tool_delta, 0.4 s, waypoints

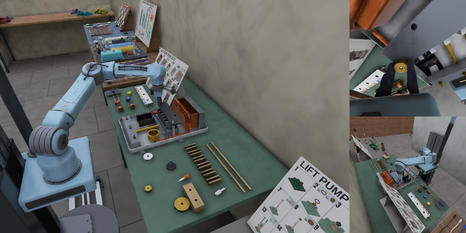R -109 668 1116, 1 100 -1, -11 0 -99, 26. Base. Camera 772, -2 57 82, 100 3 0

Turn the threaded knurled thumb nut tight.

R499501502500500501515 B500500500
